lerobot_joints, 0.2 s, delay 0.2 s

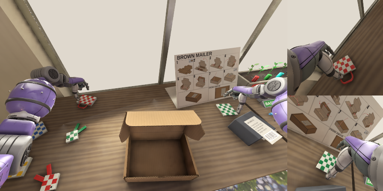R joints 54 49 -8 67 57 -63 -18, 568 -484 66, 0 0 -100, 100 7 0, 70, tips 15 -11 123, 15 105 124, 6 43 75, -10 40 66. L joints 67 32 -13 63 45 -67 -20, 645 349 71, 1 0 -100, -97 24 -1, 52, tips 15 -1 124, 15 -93 125, 6 -44 74, -10 -40 66. Torso joints 444. Base. Head -1 45. Camera 162 -1 531, 71 -1 -71, -1 -100 0
{"right_j1.pos": 53.9, "right_j2.pos": 48.9, "right_j3.pos": -8.1, "right_j4.pos": 67.1, "right_j5.pos": 57.3, "right_j6.pos": -62.6, "right_j7.pos": -17.9, "right_grip.pos": 73, "right_thumb_x.pos": 14.9, "right_thumb_y.pos": -11.3, "right_thumb_z.pos": 123.0, "right_index_x.pos": 15.3, "right_index_y.pos": 104.9, "right_index_z.pos": 123.6, "right_middle_x.pos": 5.8, "right_middle_y.pos": 43.4, "right_middle_z.pos": 74.7, "right_ring_x.pos": -9.6, "right_ring_y.pos": 40.0, "right_ring_z.pos": 66.5, "left_j1.pos": 66.5, "left_j2.pos": 31.6, "left_j3.pos": -12.5, "left_j4.pos": 62.6, "left_j5.pos": 44.7, "left_j6.pos": -66.9, "left_j7.pos": -19.9, "left_grip.pos": 54, "left_thumb_x.pos": 14.8, "left_thumb_y.pos": -1.0, "left_thumb_z.pos": 124.2, "left_index_x.pos": 14.9, "left_index_y.pos": -92.7, "left_index_z.pos": 125.5, "left_middle_x.pos": 6.1, "left_middle_y.pos": -43.7, "left_middle_z.pos": 74.4, "left_ring_x.pos": -10.0, "left_ring_y.pos": -40.3, "left_ring_z.pos": 66.1, "t1.pos": 444.0, "forward.pos": 0.0, "left.pos": 0.0, "turn_left.pos": 0.0, "pan.pos": -0.6, "tilt.pos": 44.9}

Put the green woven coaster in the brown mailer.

{"right_j1.pos": 53.4, "right_j2.pos": 47.3, "right_j3.pos": -8.2, "right_j4.pos": 62.7, "right_j5.pos": 57.7, "right_j6.pos": -59.3, "right_j7.pos": -21.5, "right_grip.pos": 74, "right_thumb_x.pos": 15.0, "right_thumb_y.pos": -12.0, "right_thumb_z.pos": 123.4, "right_index_x.pos": 15.4, "right_index_y.pos": 105.7, "right_index_z.pos": 124.0, "right_middle_x.pos": 6.4, "right_middle_y.pos": 44.0, "right_middle_z.pos": 74.5, "right_ring_x.pos": -9.6, "right_ring_y.pos": 40.0, "right_ring_z.pos": 66.4, "left_j1.pos": 66.6, "left_j2.pos": 31.6, "left_j3.pos": -12.5, "left_j4.pos": 62.5, "left_j5.pos": 44.7, "left_j6.pos": -66.9, "left_j7.pos": -19.9, "left_grip.pos": 55, "left_thumb_x.pos": 14.8, "left_thumb_y.pos": -1.2, "left_thumb_z.pos": 124.4, "left_index_x.pos": 15.0, "left_index_y.pos": -93.0, "left_index_z.pos": 125.7, "left_middle_x.pos": 6.1, "left_middle_y.pos": -43.8, "left_middle_z.pos": 74.7, "left_ring_x.pos": -10.0, "left_ring_y.pos": -40.1, "left_ring_z.pos": 66.6, "t1.pos": 444.0, "forward.pos": 0.0, "left.pos": 0.0, "turn_left.pos": 0.0, "pan.pos": -0.6, "tilt.pos": 44.9}
